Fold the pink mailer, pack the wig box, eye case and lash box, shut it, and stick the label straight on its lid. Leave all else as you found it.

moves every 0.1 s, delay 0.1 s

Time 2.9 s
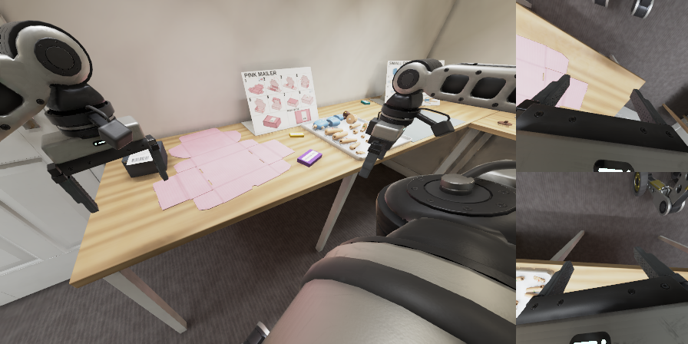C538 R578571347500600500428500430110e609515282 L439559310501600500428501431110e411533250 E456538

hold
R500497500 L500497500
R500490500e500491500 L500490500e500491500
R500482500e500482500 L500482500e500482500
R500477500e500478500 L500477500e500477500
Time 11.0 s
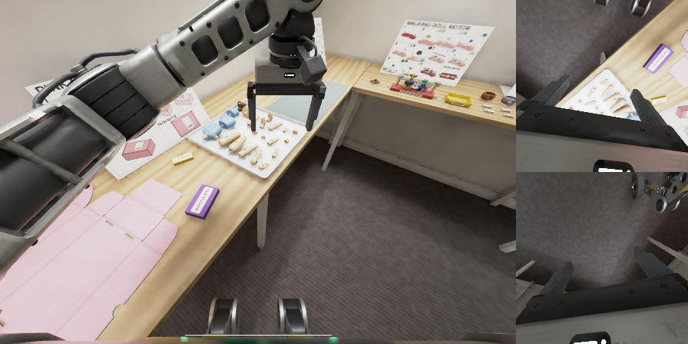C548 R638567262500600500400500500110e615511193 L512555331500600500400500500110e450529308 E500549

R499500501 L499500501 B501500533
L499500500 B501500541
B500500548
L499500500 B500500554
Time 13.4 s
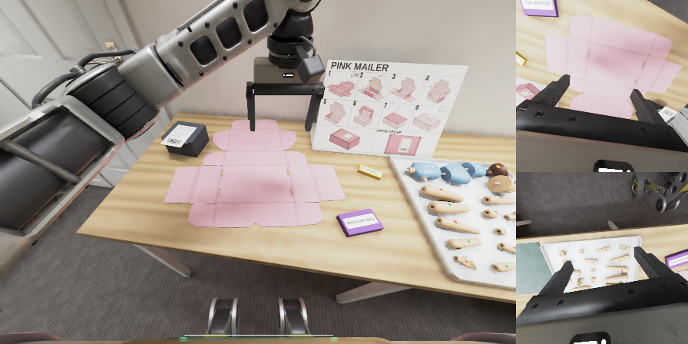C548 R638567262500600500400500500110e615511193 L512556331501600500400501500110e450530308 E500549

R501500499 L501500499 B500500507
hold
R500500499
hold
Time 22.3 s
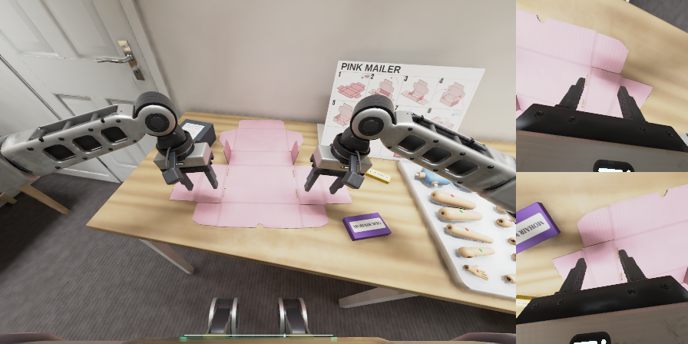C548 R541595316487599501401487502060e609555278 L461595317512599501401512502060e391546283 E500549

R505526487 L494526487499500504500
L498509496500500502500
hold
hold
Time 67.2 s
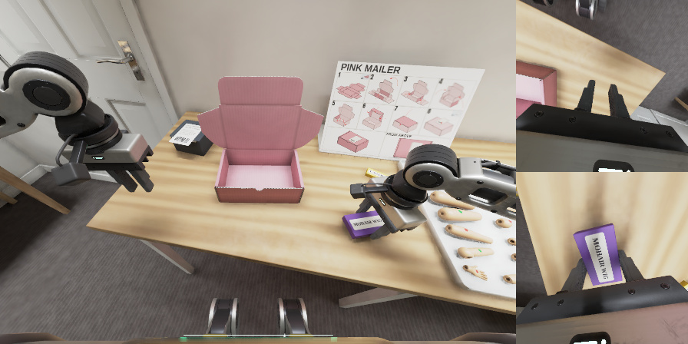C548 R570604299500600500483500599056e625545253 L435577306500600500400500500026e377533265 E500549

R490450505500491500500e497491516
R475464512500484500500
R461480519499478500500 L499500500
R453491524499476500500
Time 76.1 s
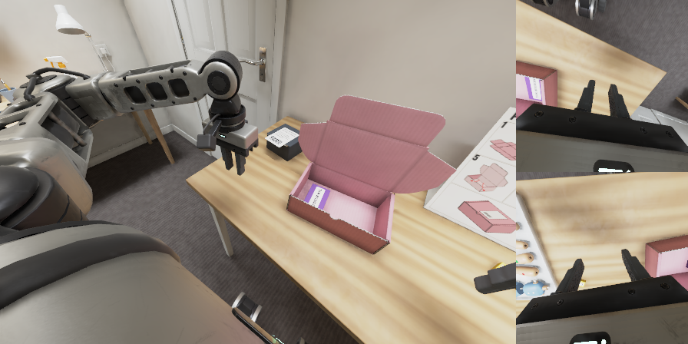C546 R593578260500600500415500552069e622534196 L485578328500600500415500553026e413534324 E532546

B498500476
L501500500 B497500470
B496500464
R500500499 B495500459
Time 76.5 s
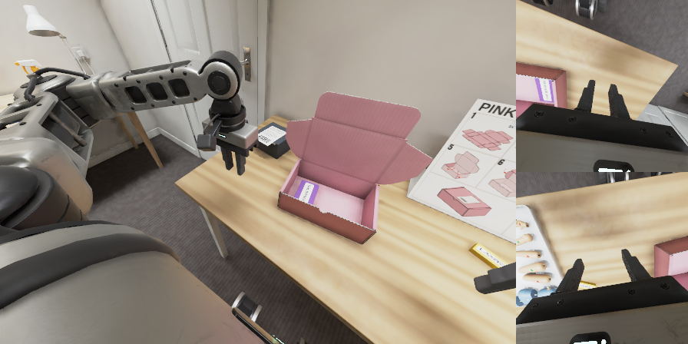C546 R593578260500600500415500552069e622534197 L485578328500600500415500553026e412534323 E532546

B494500454
B494501449
B494501444
R500500500500501500500 L501500500 B493500439
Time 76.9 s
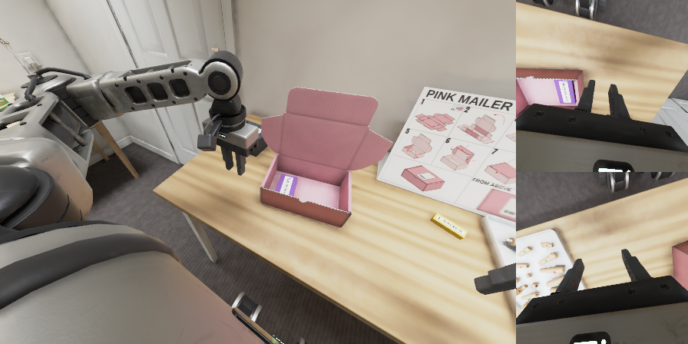C545 R593578260500600500415500552069e623534198 L485578328500600500415500553026e412534323 E532546

L501500500 B492500435
R501500499 B492500432
L500500500500501500500 B492501428
R500500500 B492501425
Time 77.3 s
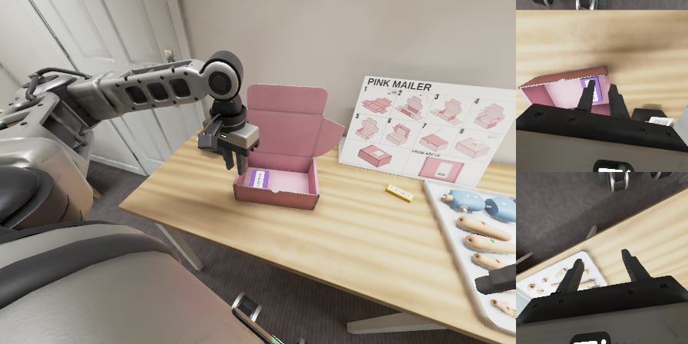C546 R593578260500600500415500553069e623534199 L485578328500600500415500553026e411534323 E532546

L500500500 B491501423
B491500421
B490501418
B490501417
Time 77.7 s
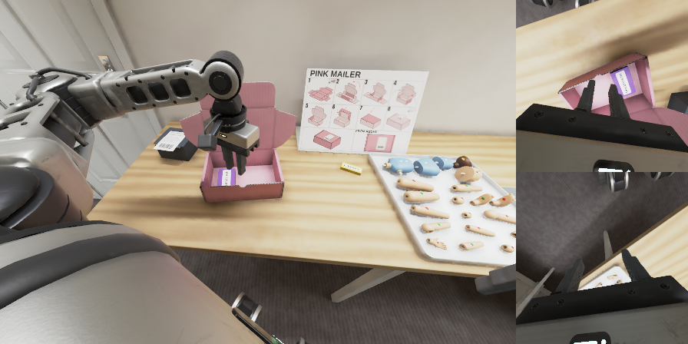C546 R593578260500600500415500553069e623534199 L485578328500600500415500553026e411534323 E532546

B490501416
B491500416
B491501415
B490501416
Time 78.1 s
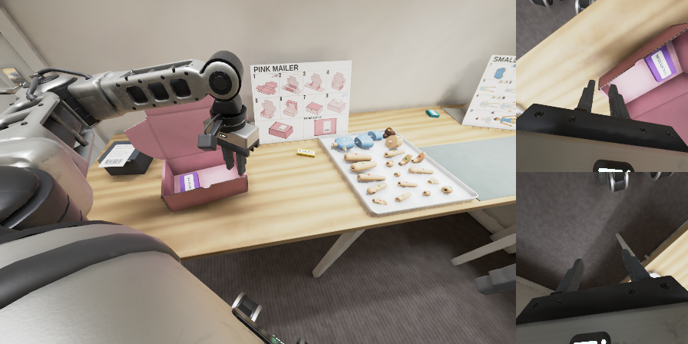C546 R593578260500600500415500553069e623534199 L485578328500600500415500553026e411534322 E532546

B490501417
B491500418
B491501419
B491501421
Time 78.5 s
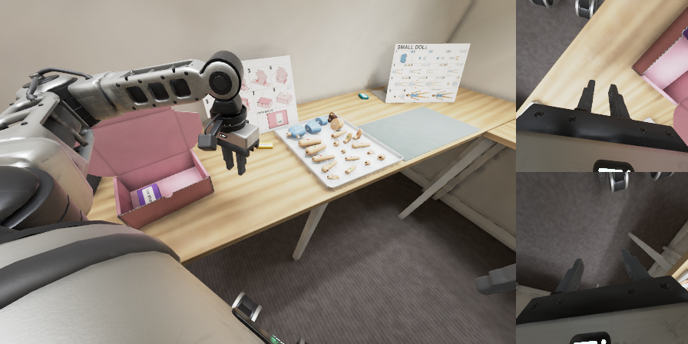C546 R593578260500600500415500553069e623534199 L485578328500600500415500553026e411534323 E532546

B491501424
B492500427
B492500431
B492500434
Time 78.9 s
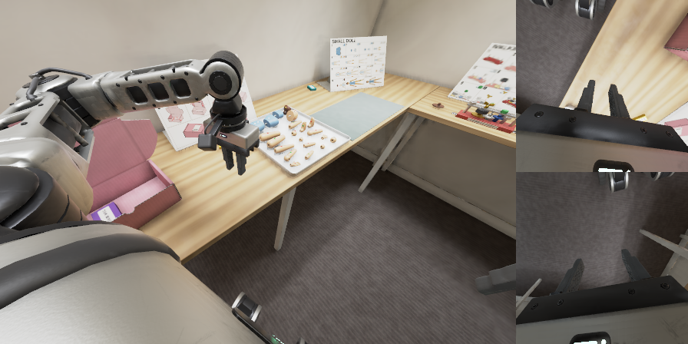C546 R593578260500600500415500553069e623534198 L485578328500600500415500553026e411534323 E532546

B493501438
B494501442
B494500447
B494500452
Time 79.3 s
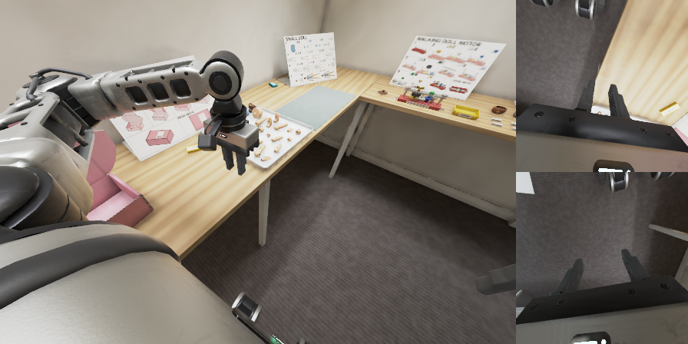C546 R593578260500600500415500553069e623534197 L485578328500600500415500553026e412534323 E532546

R500500500 B495500457
L499500500 B496500462
B496500468
B497500473
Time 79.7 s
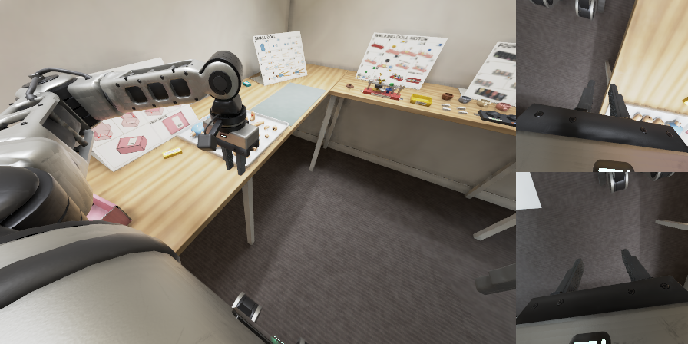C546 R593578260500600500415500553069e622534196 L485578328500600500415500553026e413534324 E532546

B498500479
R500500501 L499500500500499500500 B498500486
B499500492
R499500500500499500500 L499500500
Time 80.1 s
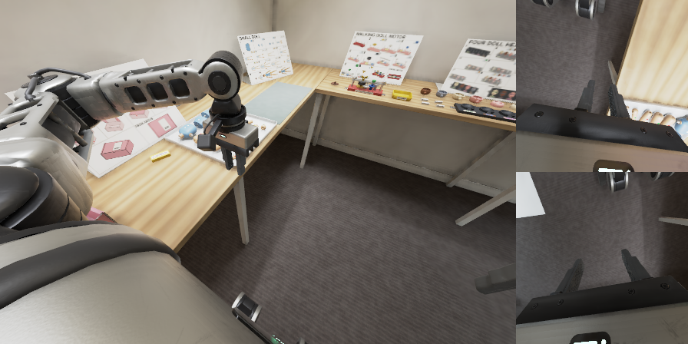C546 R593578260500600500415500553069e622534195 L485578328500600500415500553026e413534324 E532546

B505500499
B513500500
B522500500
B529500500
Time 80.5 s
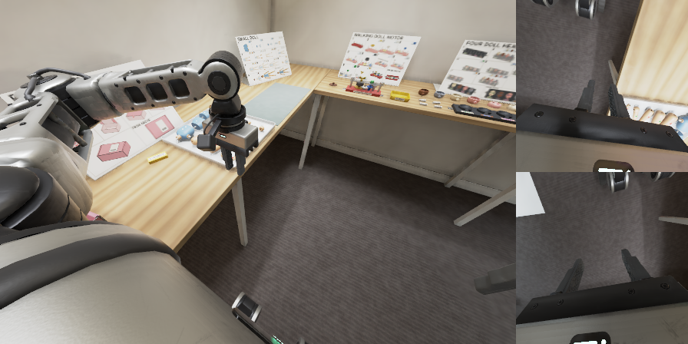C545 R593578260500600500415500552069e621534194 L485578328500600500415500553026e413534324 E532546

B536500499
B543500499
R501500501 B549500499
B554500499
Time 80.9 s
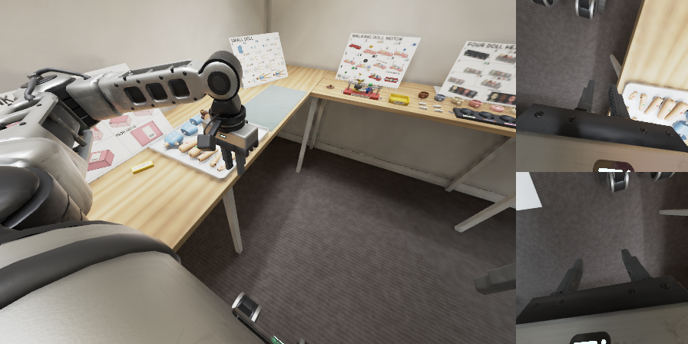C545 R593578260500600500415500552069e621534193 L485578328500600500415500553026e412534322 E532546

B559500499
B563500499
B566500499
B569500499
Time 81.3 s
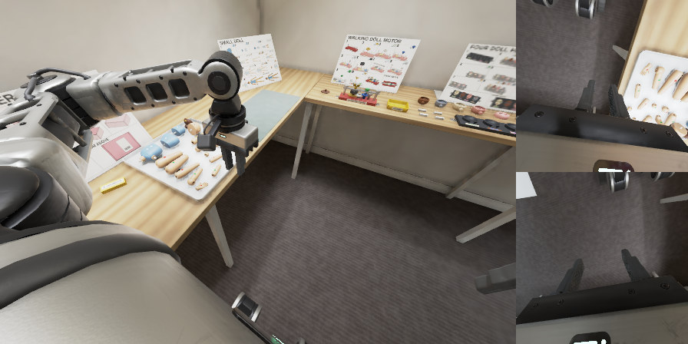C546 R593578260500600500415500552069e620534192 L485578328500600500415500553026e411534321 E532546

B570500499
B570500499
B570500499
B569500499
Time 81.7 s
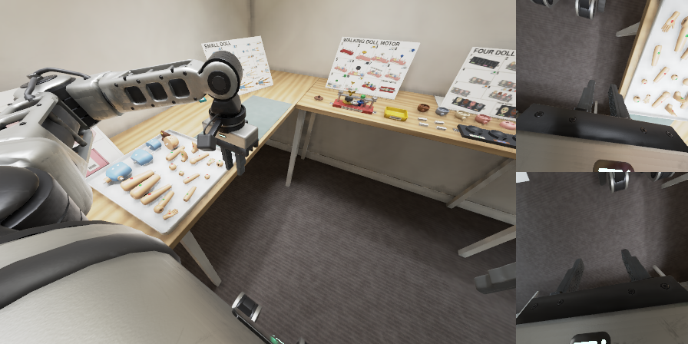C546 R593578260500600500415500552069e620534192 L485578328500600500415500553026e411534321 E532546

B566500499
B563500499
B559500499
B554500500
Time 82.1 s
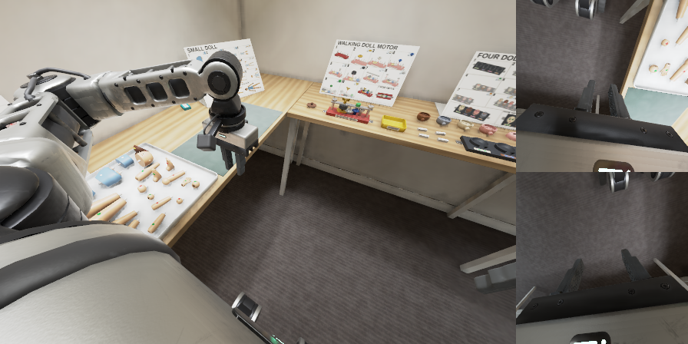C546 R593578260500600500415500552069e620534192 L485578328500600500415500553026e412534322 E532546

B548500500
B542500499
B536500499
B528500500
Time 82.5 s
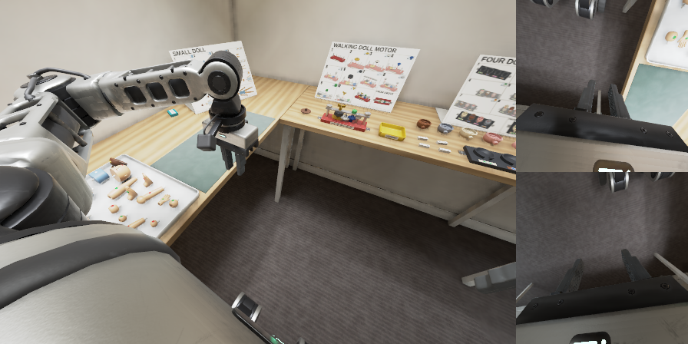C546 R593578260500600500415500552069e621534193 L485578328500600500415500553026e412534323 E532546

B520500500
B513500500
hold
B505500501
